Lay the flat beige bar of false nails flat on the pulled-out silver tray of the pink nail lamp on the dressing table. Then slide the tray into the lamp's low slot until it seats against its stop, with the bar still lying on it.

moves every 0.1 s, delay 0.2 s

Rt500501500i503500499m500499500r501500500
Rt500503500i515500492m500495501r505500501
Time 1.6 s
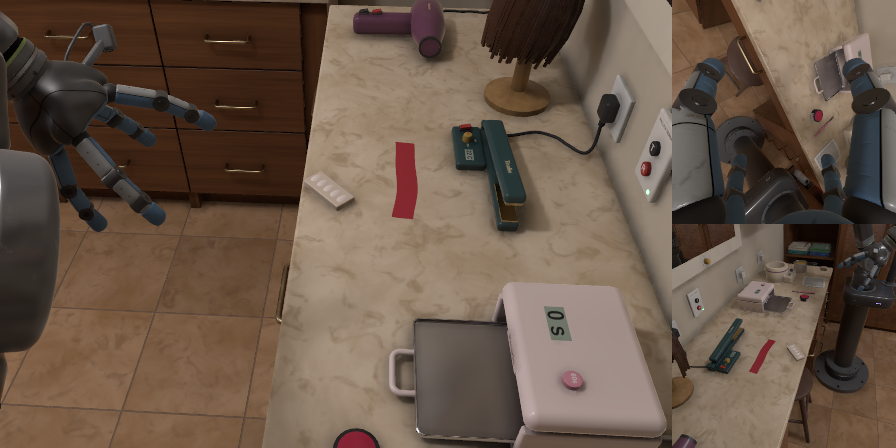C544 R449610384559580505528485405150t500414647i586500647m500586647r414500647e453553300

Ri517500491m500495501r518500505
Rt500504501i516500491m500495501r518500505
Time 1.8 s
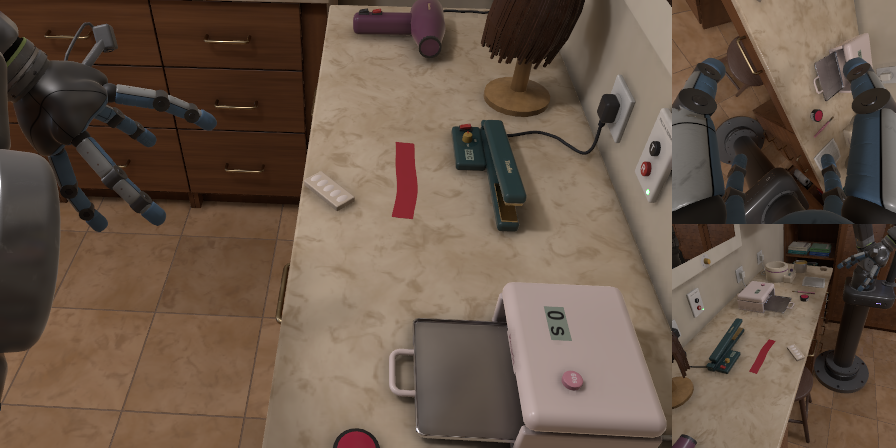C544 R449610384559580505528485405150t500416647i590500645m500584647r416500647e453553300

Rt500505501i515500490m500495501r518500504
Rt500505500i512500490m500495500r518500502
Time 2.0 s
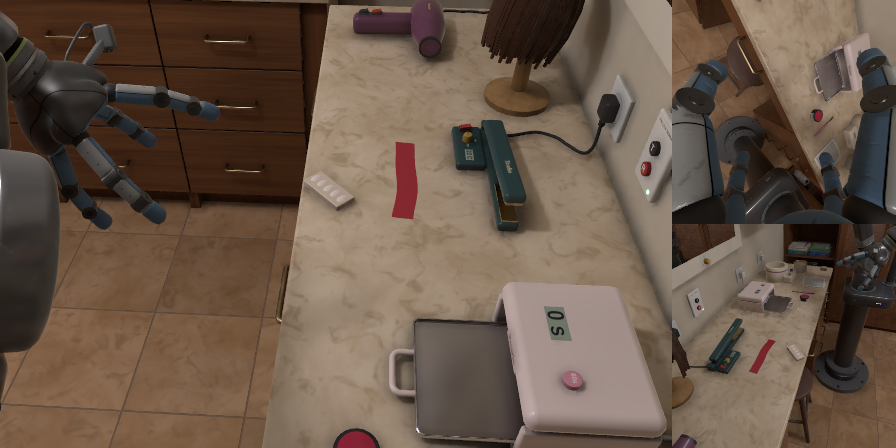C544 R449610384559580505528485405147t500417647i601500639m500581648r428500651e453553300

Rt500504500i510500491m500495500r518500501
Rt500505500m500495500r518500500
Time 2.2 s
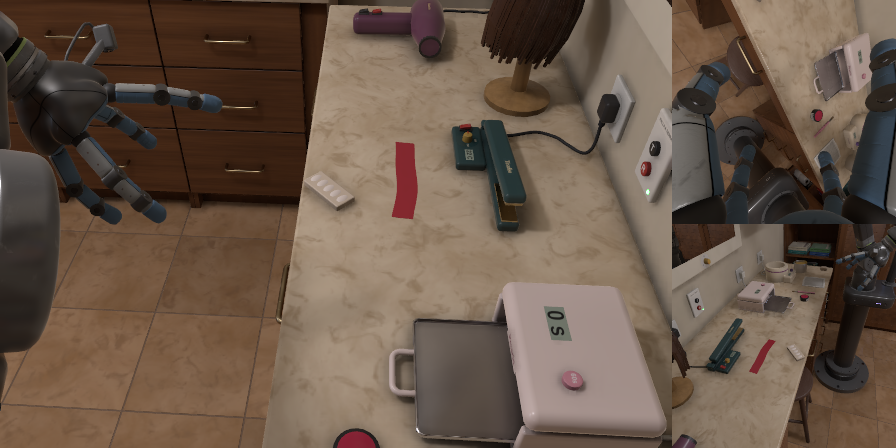C544 R449610384559580505528485405140t500421648i609500633m500577648r437500652e453553300

Rt500506500m500494500r518500499
Rt500506500m500494500r518500498
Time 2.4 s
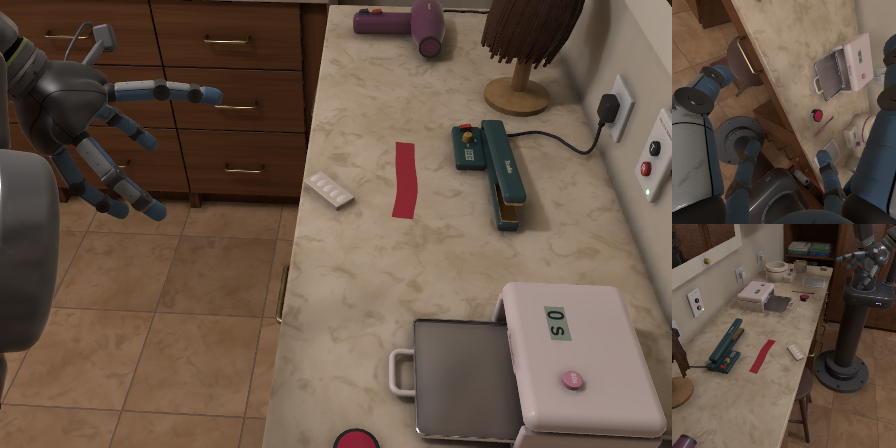C544 R449610384559580505528485405135t500424647i613500629m500574648r449500653e453553300

Rt500507500m500494500r517500497
Rt500507500m500494499r517500496
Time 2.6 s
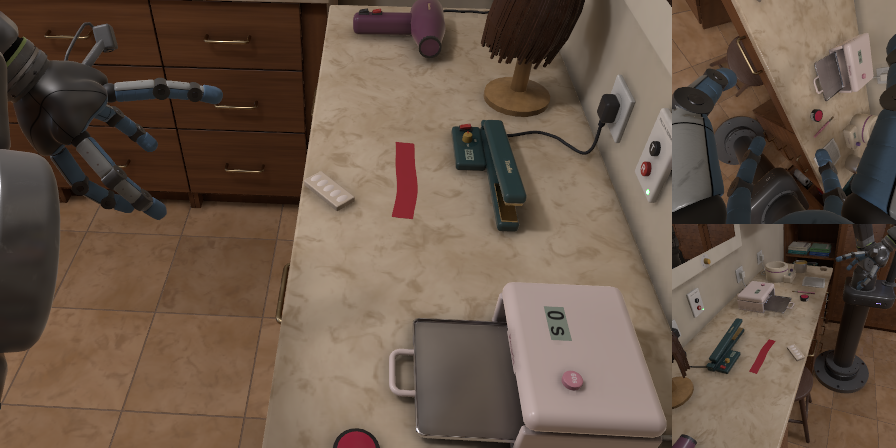C544 R449610384559580505528485405126t500428648i613500629m500571648r459500652e453553300

Rt500507499m500494499r517500495
Rt500507499m500495499r516500494
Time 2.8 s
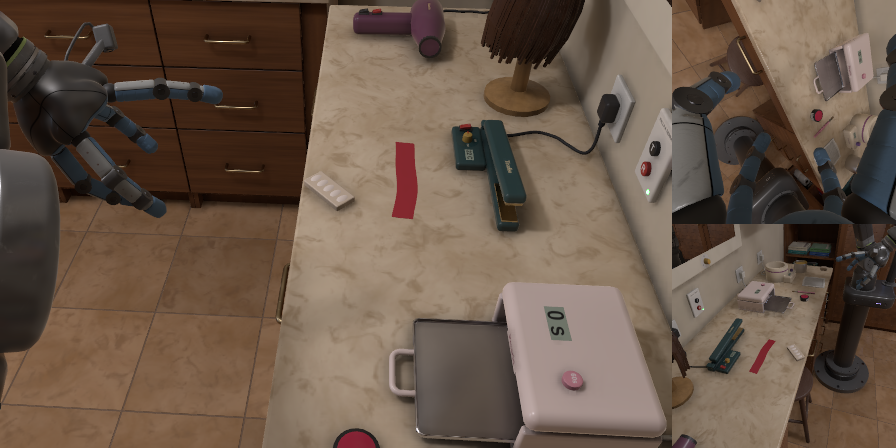C544 R449610384559580505528485405119t500433648i613500629m500567648r469500650e453553300

Rt500506499m500496499r516500493
R501501502t500503499r515500492
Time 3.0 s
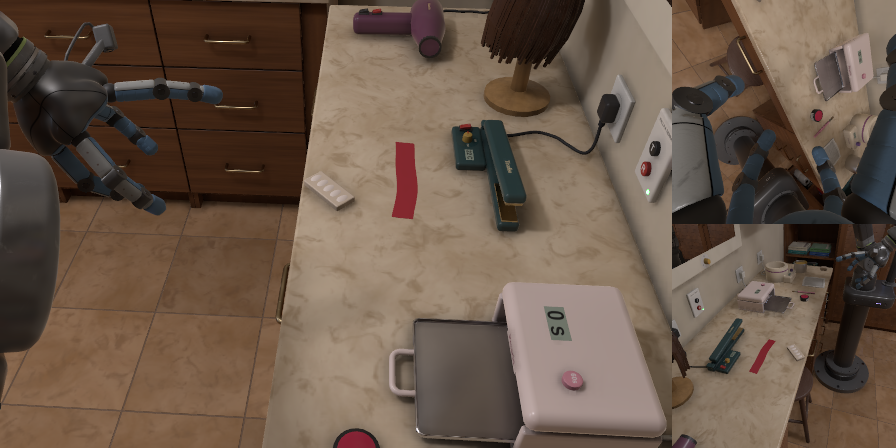C544 R449610384559580505528485405110t500437647i613500629m500563647r480500646e453553300

R506506508501498499500t500501500r515500492
R513513517503496498500t500499500r514500491
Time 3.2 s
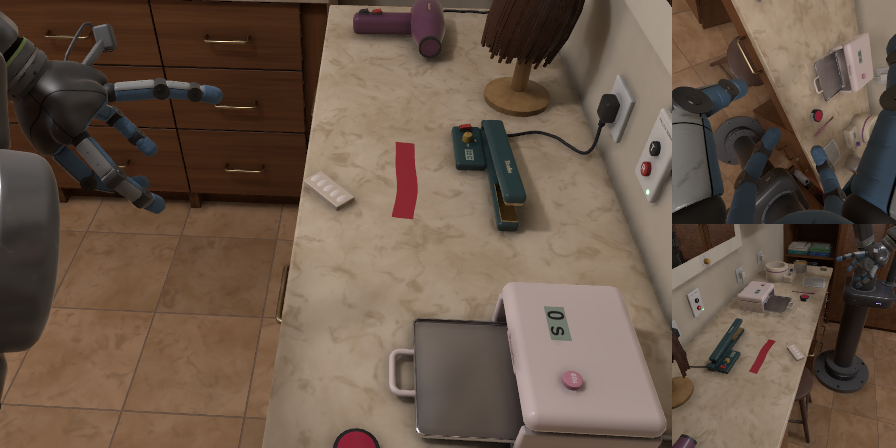C544 R449610384559580505528485405105t500440646i613500629m500561647r489500642e453553300

R521522528504494497500r513500490
R528529538506492496500r513500489
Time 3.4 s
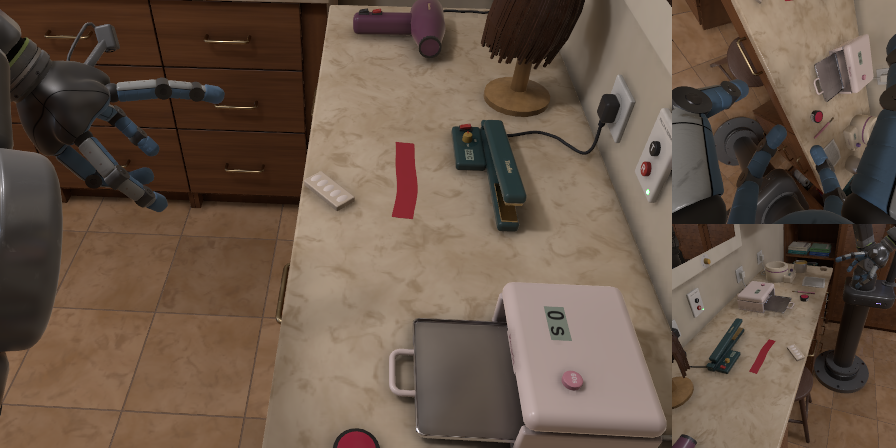C544 R450611386560580506529485405105t500440646i613500629m500561646r497500637e454553301

R533534544507490495500r512500489
R534536547507489494500r511500488
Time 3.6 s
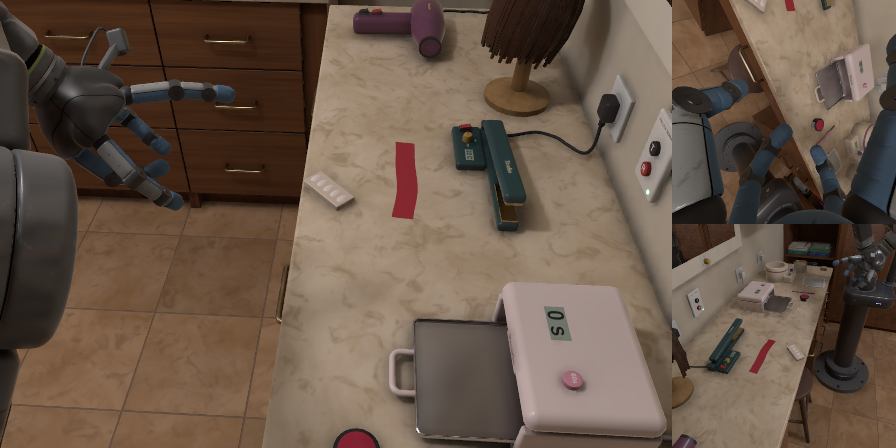C544 R454615392561578510532487406105t500439646i613500629m500561646r505500630e456555303

R535537548507489494500r510500488
R535538548508489494500r509500487
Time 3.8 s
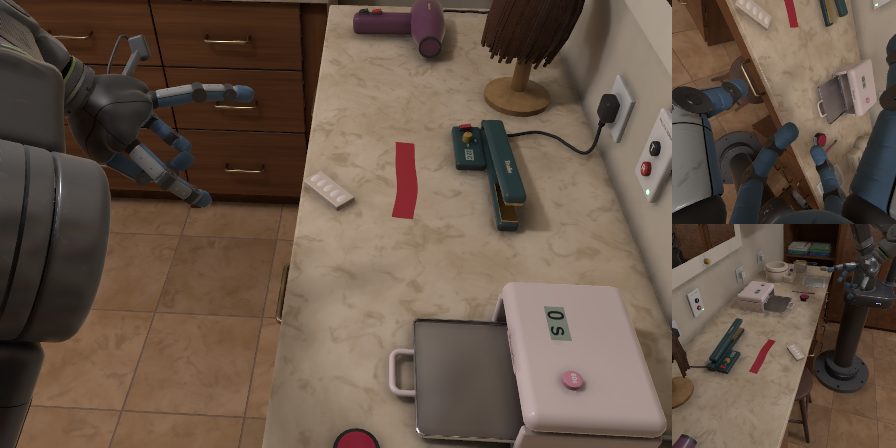C544 R460621399563576517537490408105t500439646i613500629m500561646r512500624e458557307

R536538548508489494500r507500489
R536538548508489494500r504500491
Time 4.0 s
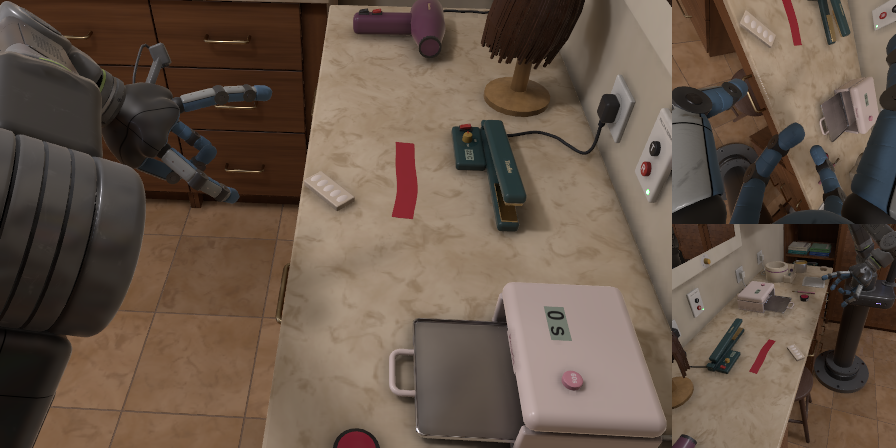C544 R465627407564573523542492410105t500439646i613500629m500561646r518500616e461561311

R536538549508489494500r502500492
R536538548508489494500r501500494
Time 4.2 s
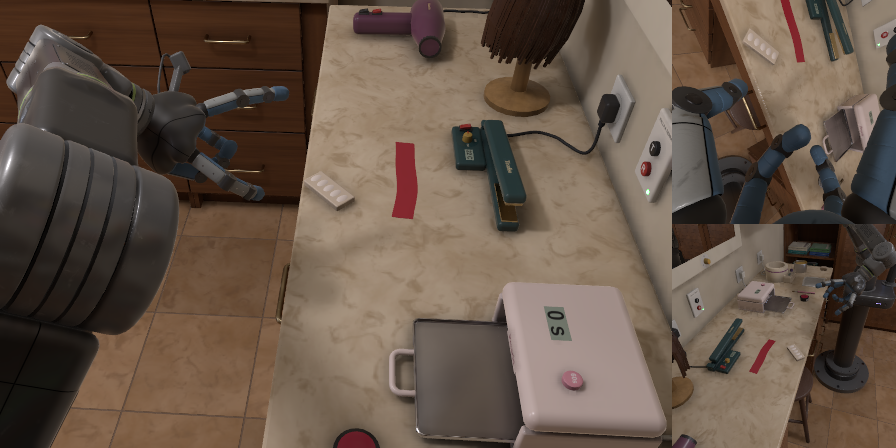C544 R471633415565570530547494412105t500439646i613500629m500561646r521500610e464564314

R536538548508489494500r500500494
R534537545507489494500r500500494
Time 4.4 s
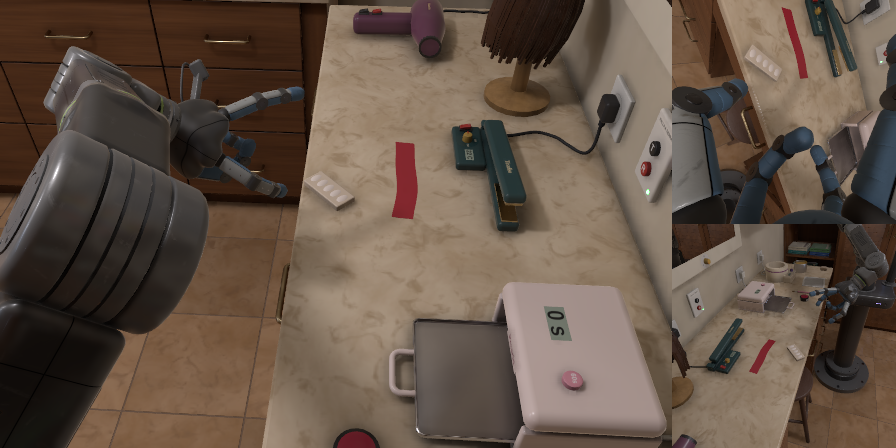C544 R476638423565567536552496415105t500439646i613500629m500561646r522500606e467569318

R533536543507490495500r500500494
R529533539507491495500r499500494
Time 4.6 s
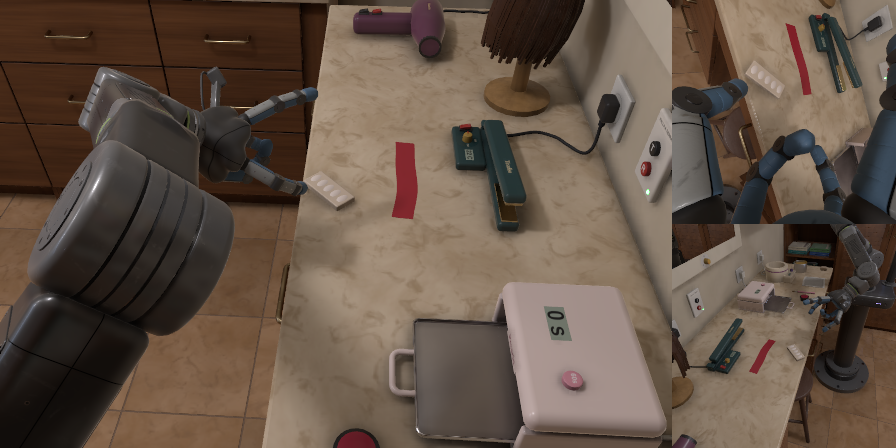C544 R482644430565563542556497417105t500439646i613500629m500561646r522500602e469574322

R524528532506493496500r499500495
R518521524505494497500r499500496
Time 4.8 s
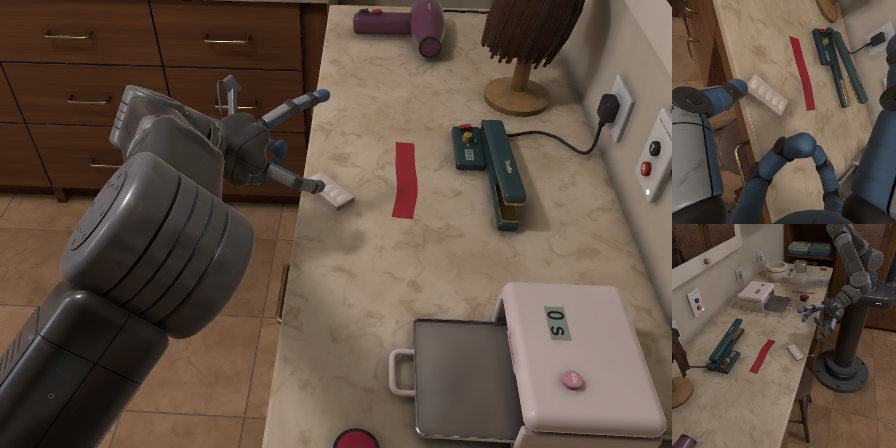C544 R487650437564560548560498420105t500439646i613500629m500561646r521500598e471579325

R511513515
hold
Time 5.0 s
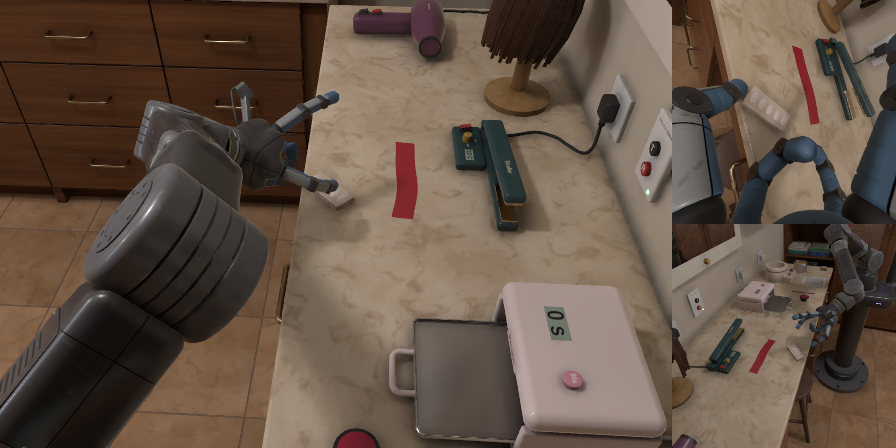C544 R490654441564557551563499422105t500439646i613500629m500561646r521500595e473583327

hold
hold
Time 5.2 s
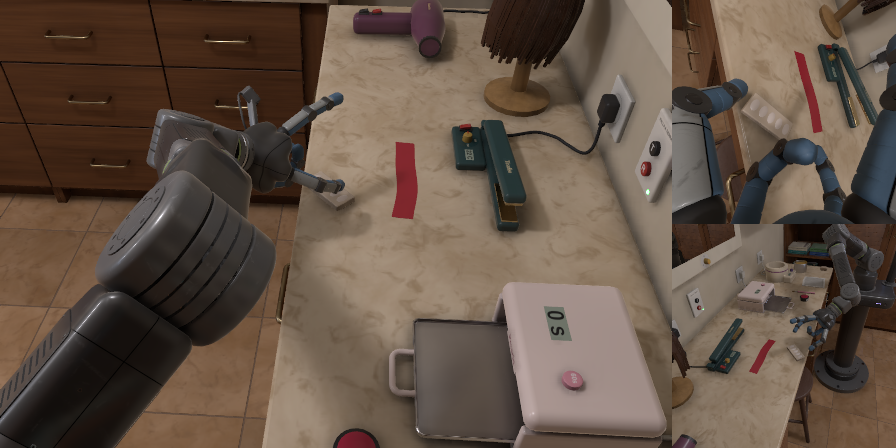C544 R491655443563556553564500424105t500439646i613500629m500561646r521500594e473585328

hold
R505507502499500501500
R510515505498500502500
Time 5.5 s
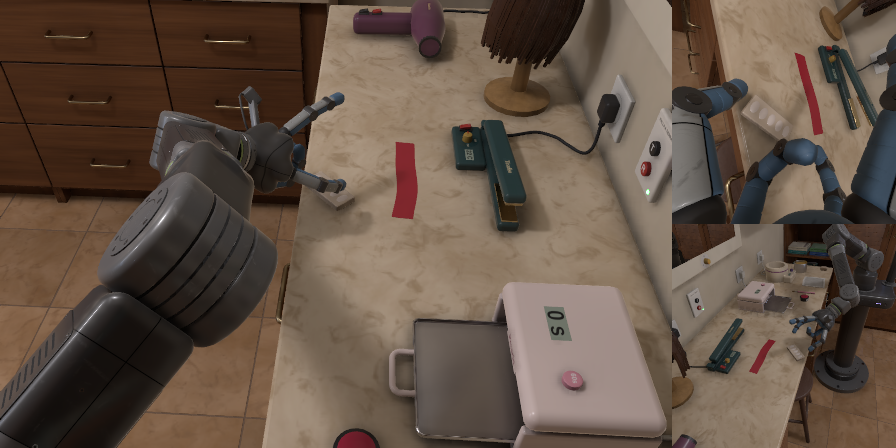C544 R492655443563556553565500424105t500439646i613500629m500561646r521500594e473585328

R515524508497500503500e503515509
R515528509497500503500
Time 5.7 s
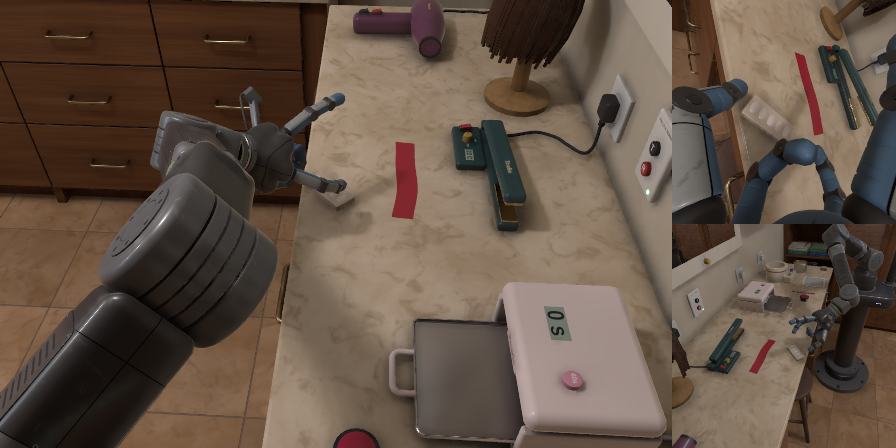C544 R493657444563557553565500424105t500439646i613500629m500561646r521500594e474586328

R512527507
R506525504
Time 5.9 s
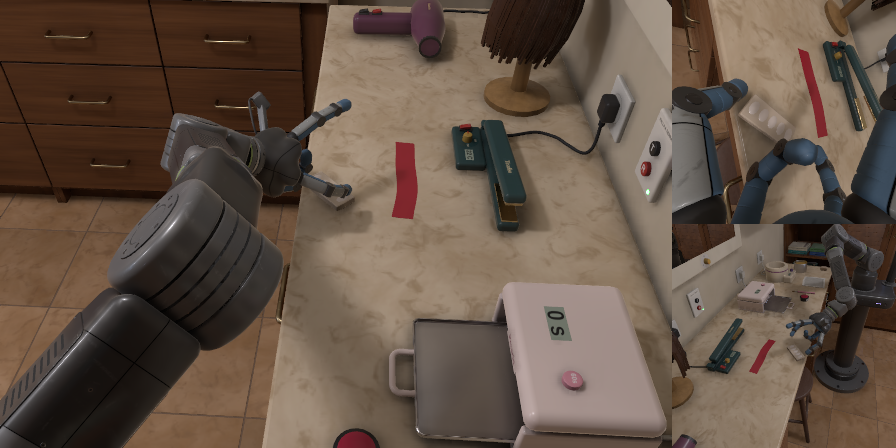C544 R495661445562559552564500424105t500439646i613500629m500561646r521500594e474589330

R503521501
R501516501
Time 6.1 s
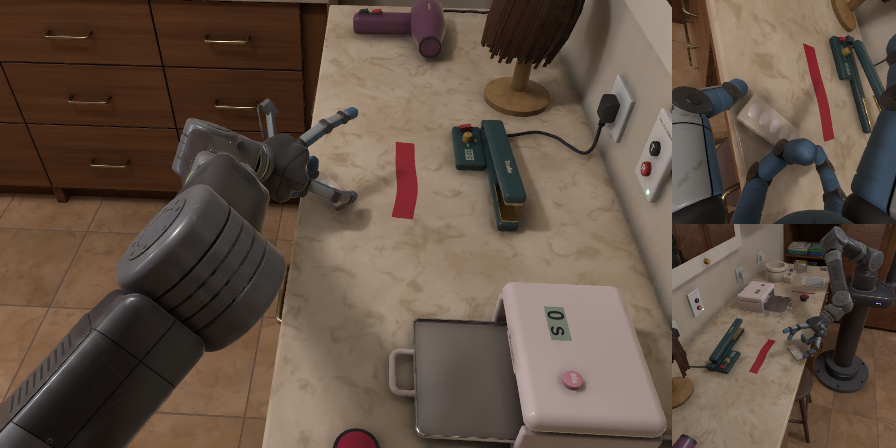C544 R497665446561560551564500424105t500439646i613500629m500561646r521500594e475592331

R500510500
R500505500
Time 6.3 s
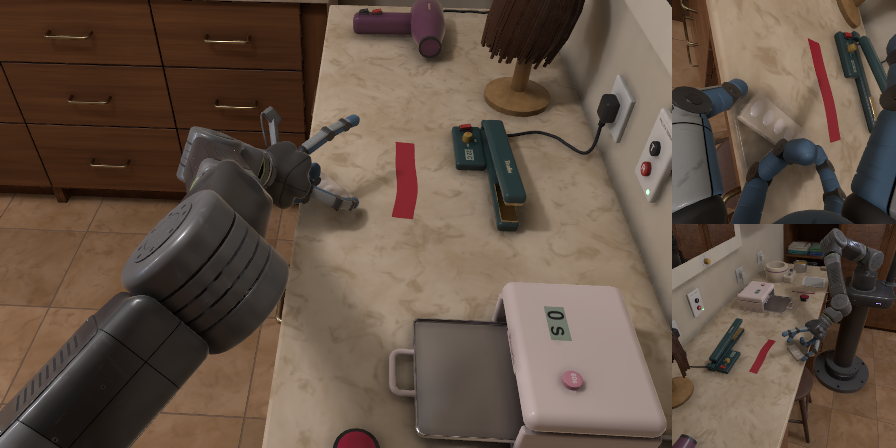C544 R497668446561560551565500424105t500439646i613500629m500561646r521500594e475593332

hold
hold
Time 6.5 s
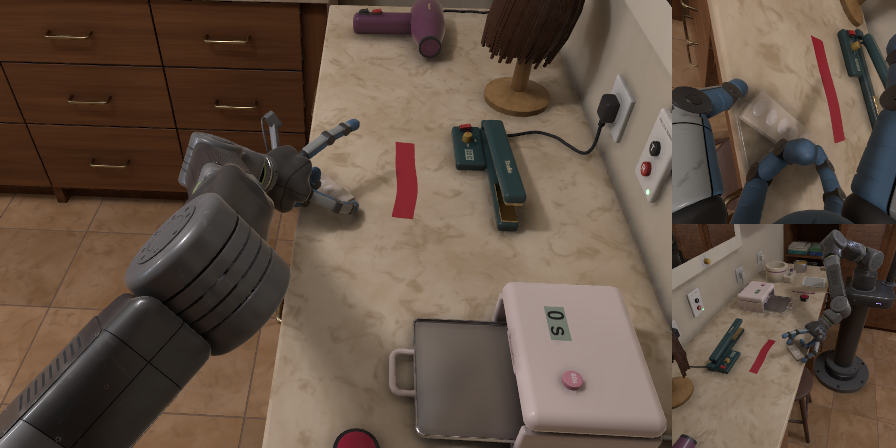C544 R497669446561560551565500424105t500439646i613500629m500561646r521500594e475594332

hold
Rt500510500m500486500
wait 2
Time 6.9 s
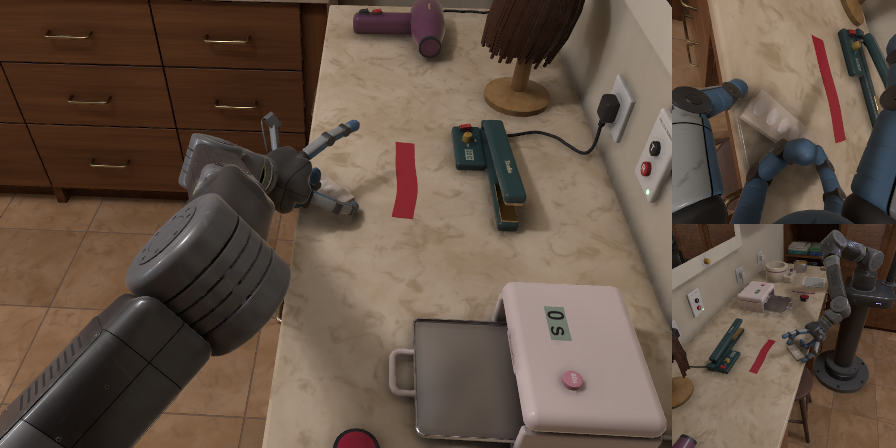C544 R497670446561560551565500424105t500440646i613500629m500560646r521500594e475594332

hold
Rt500504500m500493500
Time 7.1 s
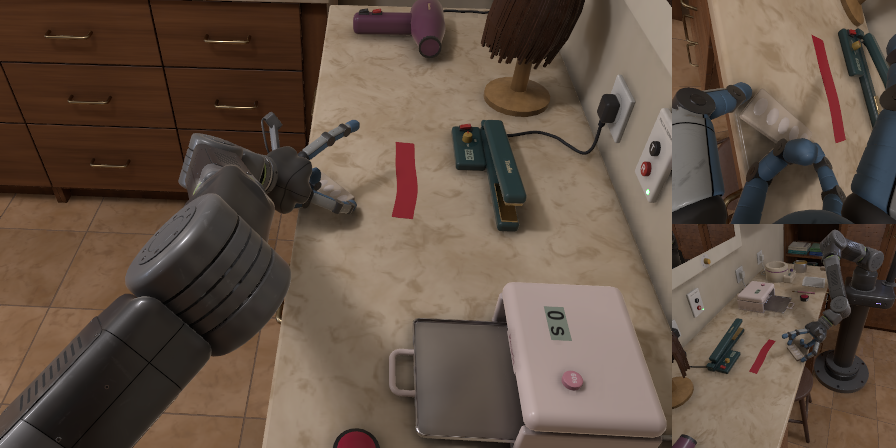C544 R497670446561560551565500424088t500447646i613500629m500551647r521500594e475594332

Rt500506500m500490499
Rt500508500m500488499
Rt500509500m500487498
Rt500510500m500486498
Rt500511499
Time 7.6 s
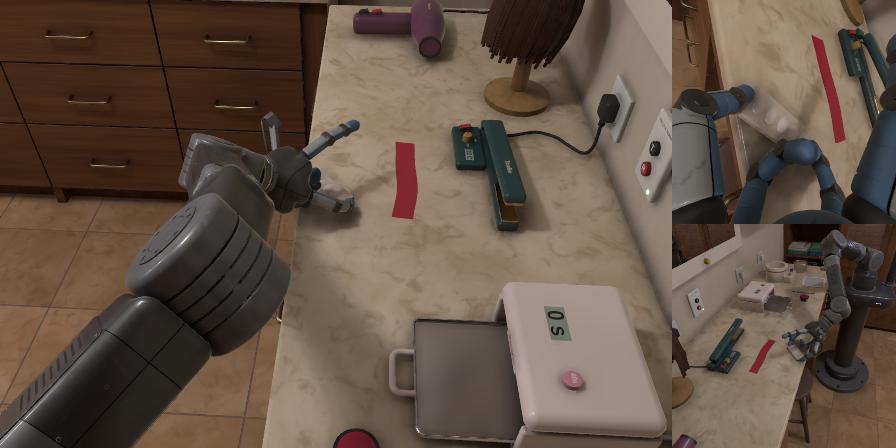C544 R497669446561560552565500424085t500448647i613500629m500549647r521500594e475594332

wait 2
R500490499
R501479496
R504467491500501500500
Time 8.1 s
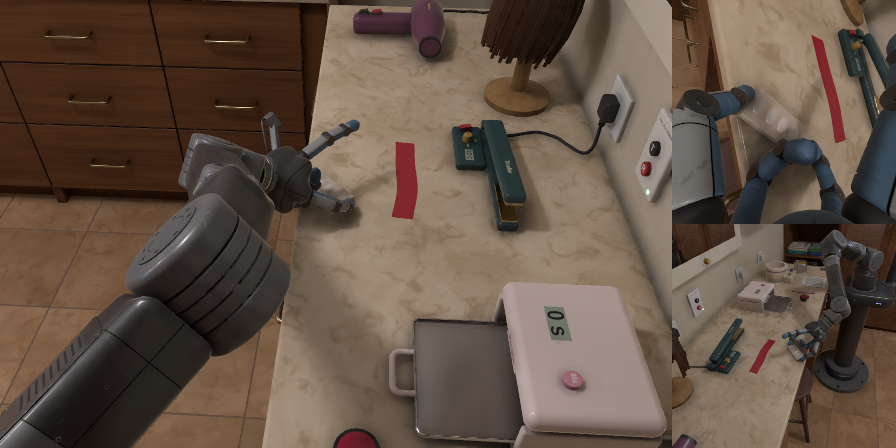C544 R497669446561560552565500424085t500448647i613500629m500549647r521500594e475594332

R507463483500502501500
R512468470500506501500e502471475
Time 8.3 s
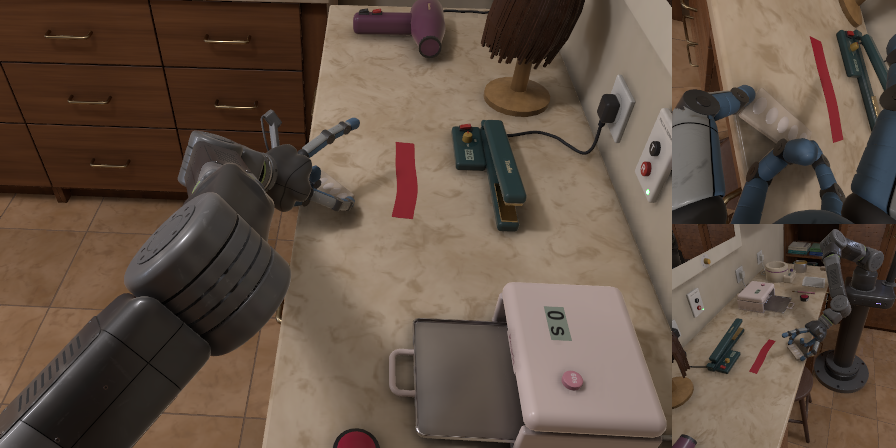C544 R497666446561560552565500424085t500448647i613500629m500549647r521500594e476591330

R517478456500510500500e502470471
R521489445500513500500e503472469
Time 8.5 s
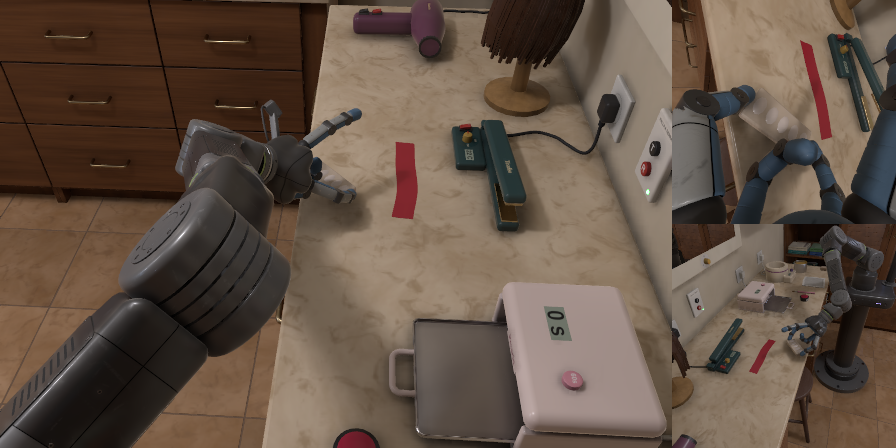C544 R498660443561560551564500423085t500448647i613500629m500549647r521500594e476587327

R524496439499514500500e504475467
R525499436499515500500e504477467
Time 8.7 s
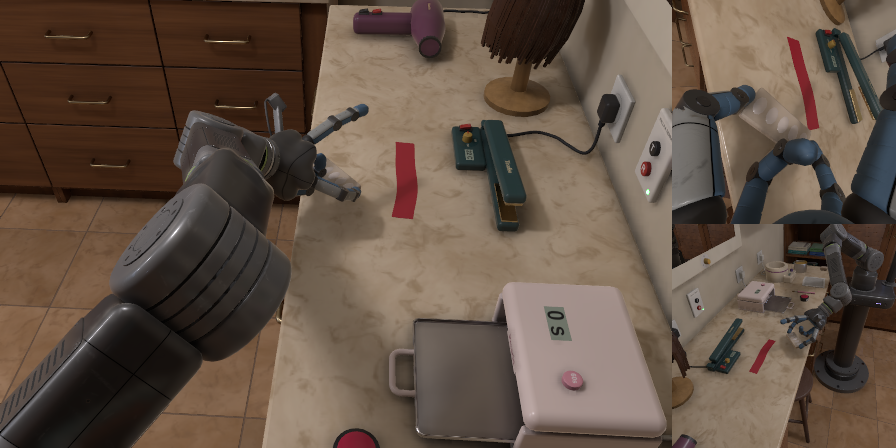C544 R501656436564560548559500420085t500448647i613500629m500549647r521500594e476582322

R525500436499515500500e503478467
R525500436500515500500e501479467
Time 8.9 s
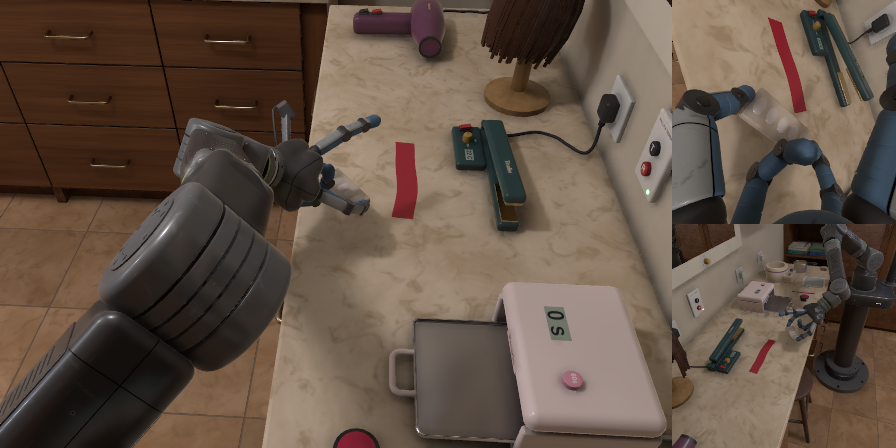C544 R505656426567560543553500415085t500448647i613500629m500549647r521500594e477578317

R525500436500515500500e500480467
R525500435500515500500e498481467
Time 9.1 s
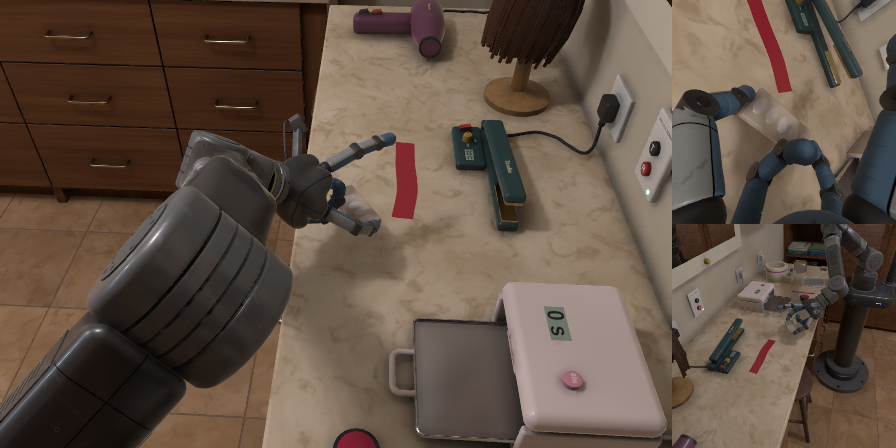C544 R509656416571560537546500411085t500448647i613500629m500549647r521500594e478575311

R525501435499515500500e496481468
R525501435499515500500
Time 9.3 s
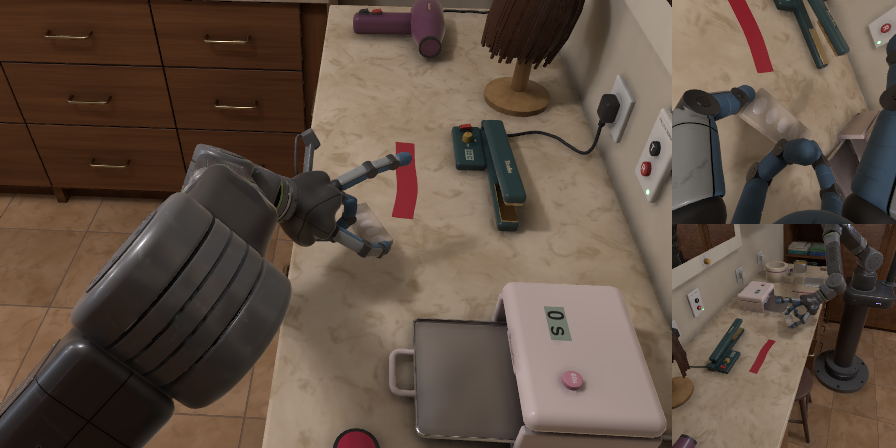C544 R513656405573560531539500408085t500448647i613500629m500549647r521500594e477572306

R525501436499515500500
R525500436500515500500
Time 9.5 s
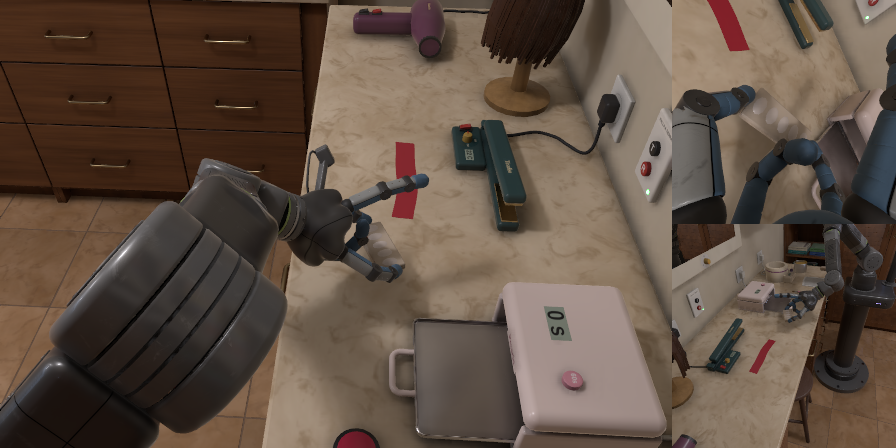C544 R517656395576560525531500405085t500448647i613500629m500549647r521500594e477569301

R525500436500515500500
R524500438500514500500
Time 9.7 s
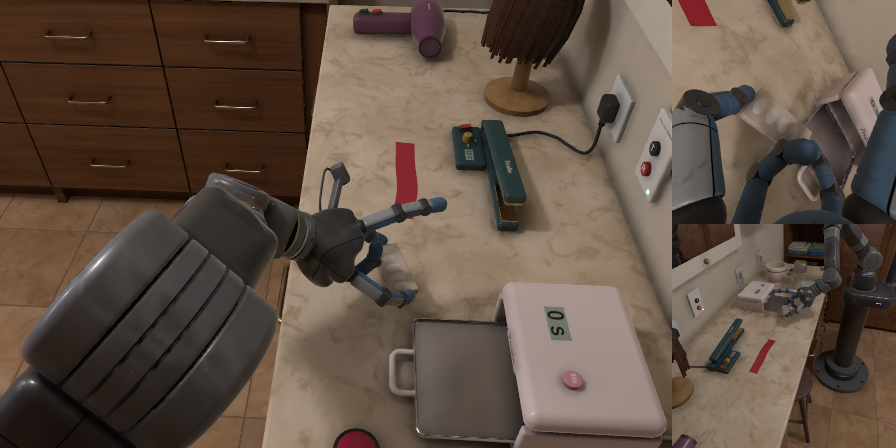C544 R521656385577560519524500403085t500448647i613500629m500549647r521500594e476566296

R523500443500513500500e489487476
R519500453500511500500
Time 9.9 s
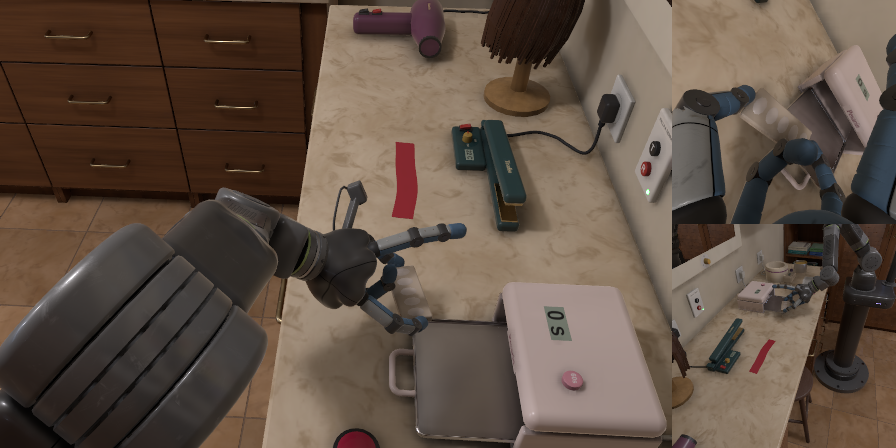C544 R525656374579560513516500401085t500448647i613500629m500549647r521500594e475564291

R514500464500509500500
R508500478
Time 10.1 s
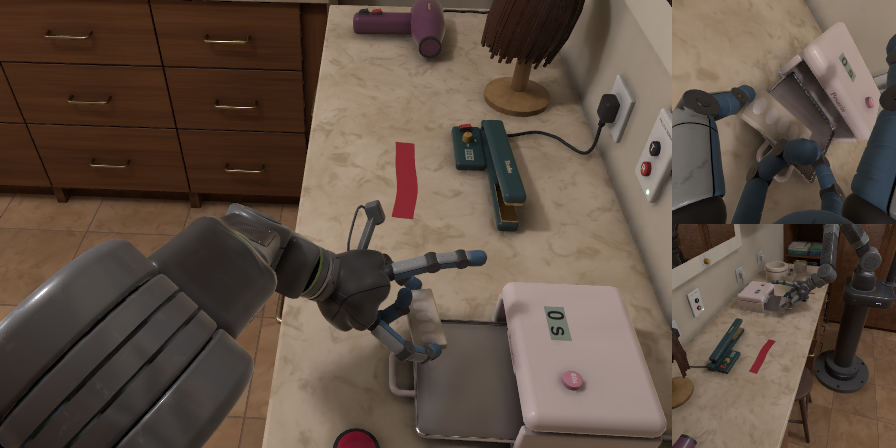C544 R529656365579560507509500400085t500448647i613500629m500549647r521500594e473562287

hold
hold
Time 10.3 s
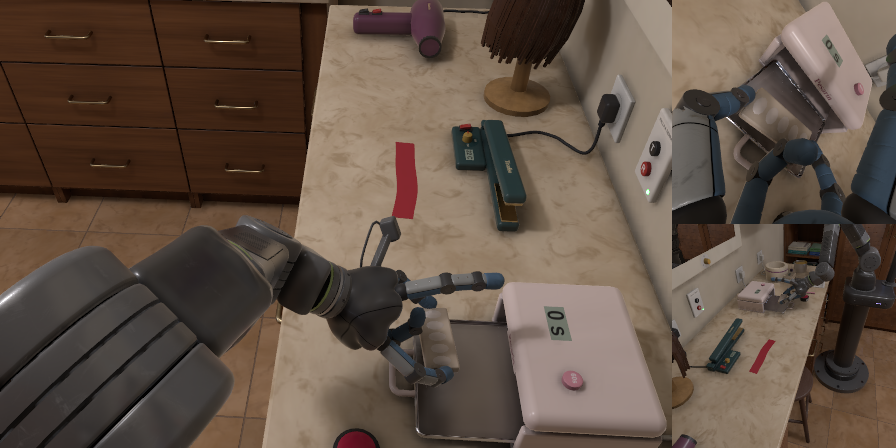C544 R531656359580560504504500400085t500448647i613500629m500549647r521500594e472561286

hold
hold
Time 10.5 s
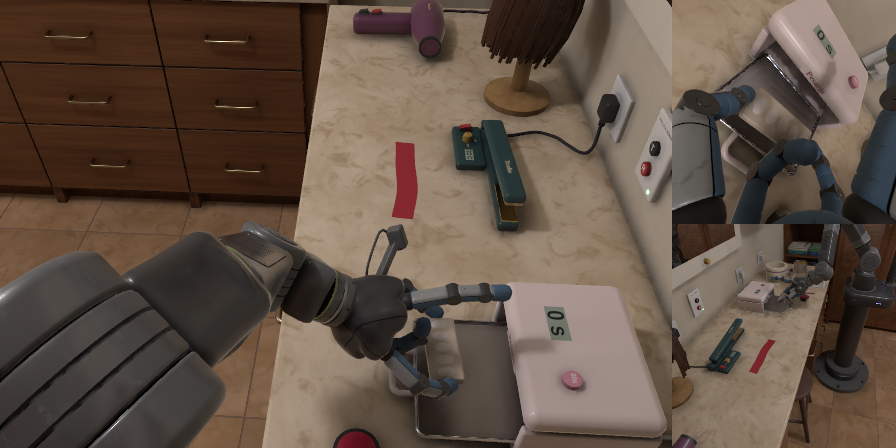C544 R532656358580560502503500400085t500448647i613500629m500549647r521500594e472561285

R507505499
R515510498
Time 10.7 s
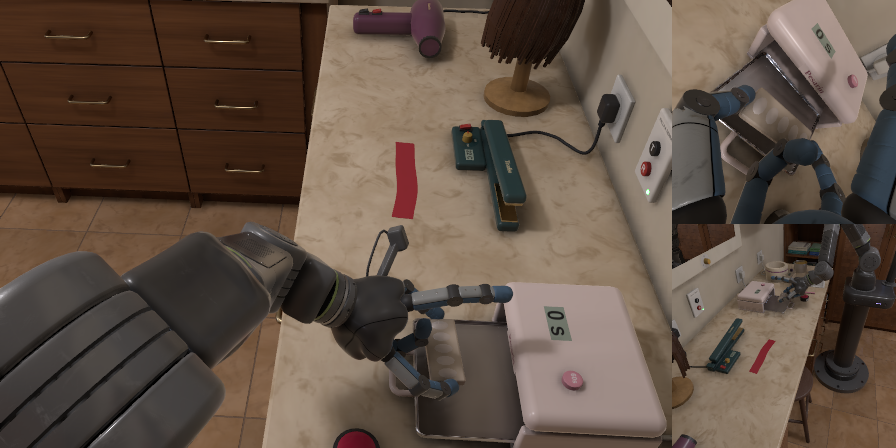C544 R532656358580560502503500400085t500448647i613500629m500549647r521500594e472561285

R523516497
R526519496
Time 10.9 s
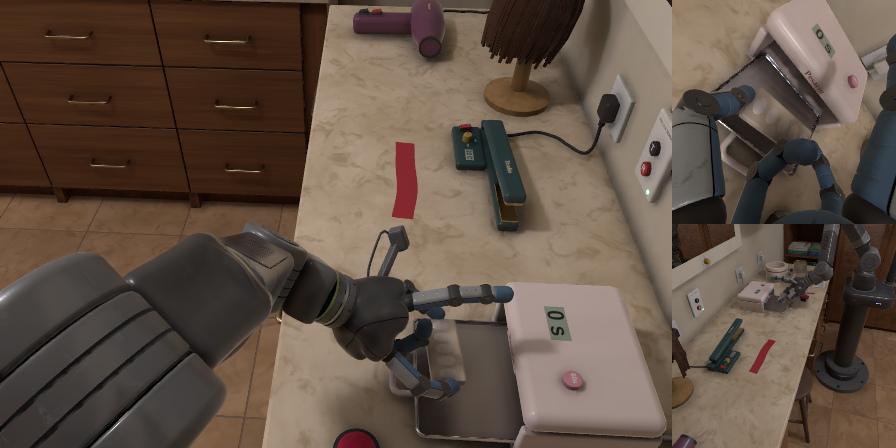C544 R533657357580560502503500400085t500448647i613500629m500549647r521500594e473562285

R522519497
R515519498
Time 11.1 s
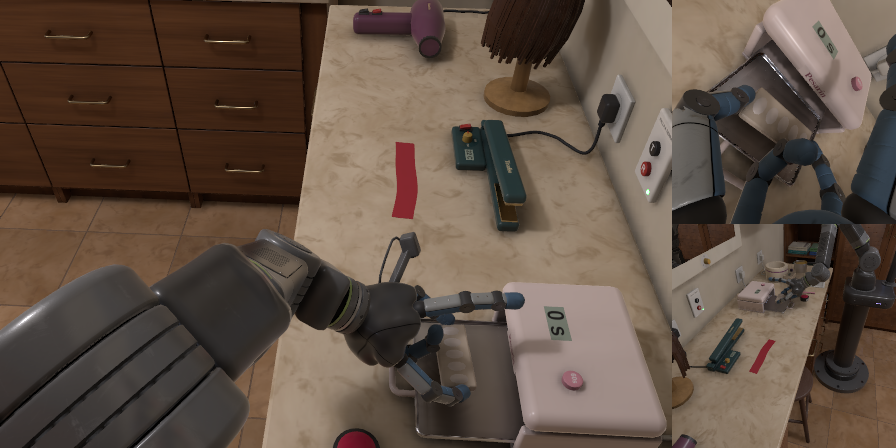C544 R537660357580560502503500400085t500448647i613500629m500549647r521500594e476564285

R506517500
R502514500
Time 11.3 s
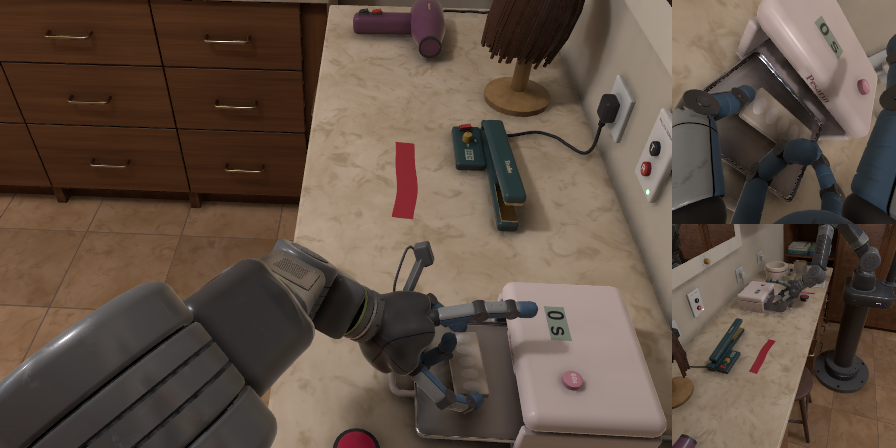C544 R540663356580560502503500400085t500448647i613500629m500549647r521500594e479567285

R501509500
hold
